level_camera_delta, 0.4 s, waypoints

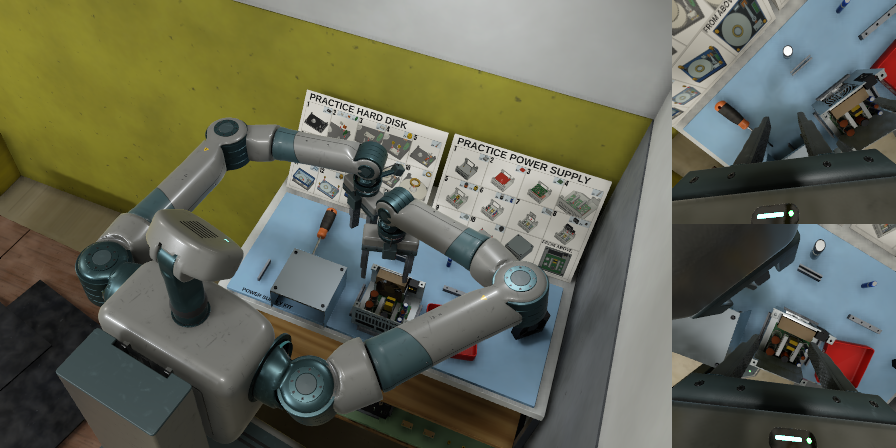R 171 1358 936, -1 100 0, 99 1 -11, 91. L 116 1355 1069, -1 100 -1, 57 0 -82, 51. Base. Camera 1496, 3 78 63, 100 -4 0

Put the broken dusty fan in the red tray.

R522500505500532499500 L599505540502447499485 B500500500
